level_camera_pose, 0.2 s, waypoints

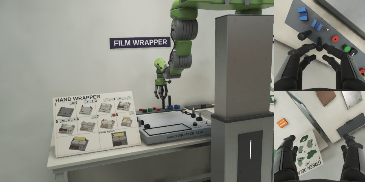R 782 148 1788, 0 100 0, -95 0 30, 126, tips 18 -74 147, 18 74 147, -18 74 147, -18 -74 147. L 174 323 1709, 0 100 0, -67 0 -74, 17, tips 18 16 146, 18 -17 146, -18 -17 146, -18 17 146. Base. Camera 462, -1 15 99, 100 4 0
R695537697500600500405500530126t500500500i500500500m500500500r500500500 L544581677500600500433500426017t500500500i500500500m500500500r500500500 B500500500

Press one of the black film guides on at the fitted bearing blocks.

L544581677500600500433500426010t500496500i500504500m500504500r500496500
